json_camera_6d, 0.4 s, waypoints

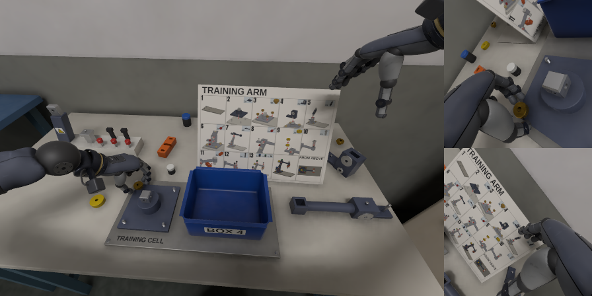R 276 -106 384, 0 71 70, -31 -66 68, 96, tips 15 -12 123, 21 106 124, 4 106 125, -13 107 122, -28 104 102. L -259 113 573, 0 72 69, -65 53 -55, 35, tips 15 -22 124, 24 -72 126, 6 -72 125, -10 -41 66, -21 -39 59. Base. Head 2 44. Camera 524, 0 -72 -70
{"right": {"position": [0.276, -0.106, 0.384], "rotation": [-0.951, 0.218, -0.218, -0.308, -0.665, 0.681], "gripper": 0.096, "thumb": [0.015, -0.012, 0.123], "index": [0.021, 0.106, 0.124], "middle": [0.004, 0.106, 0.125], "ring": [-0.013, 0.107, 0.122], "little": [-0.028, 0.104, 0.102]}, "left": {"position": [-0.259, 0.113, 0.573], "rotation": [0.761, 0.449, -0.468, -0.649, 0.528, -0.548], "gripper": 0.035, "thumb": [0.015, -0.022, 0.124], "index": [0.024, -0.072, 0.126], "middle": [0.006, -0.072, 0.125], "ring": [-0.010, -0.041, 0.066], "little": [-0.021, -0.039, 0.059]}, "base": [0.000, 0.000, 0.000], "head": [0.037, 0.773]}

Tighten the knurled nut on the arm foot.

{"right": {"position": [0.276, -0.106, 0.384], "rotation": [-0.951, 0.218, -0.218, -0.308, -0.665, 0.680], "gripper": 0.096, "thumb": [0.015, -0.012, 0.123], "index": [0.021, 0.106, 0.124], "middle": [0.004, 0.106, 0.125], "ring": [-0.013, 0.107, 0.122], "little": [-0.028, 0.104, 0.102]}, "left": {"position": [-0.259, 0.112, 0.573], "rotation": [0.989, 0.101, -0.109, -0.149, 0.692, -0.707], "gripper": 0.036, "thumb": [0.015, -0.021, 0.124], "index": [0.024, -0.072, 0.126], "middle": [0.006, -0.072, 0.125], "ring": [-0.010, -0.041, 0.065], "little": [-0.021, -0.039, 0.059]}, "base": [0.000, 0.000, 0.000], "head": [0.037, 0.773]}
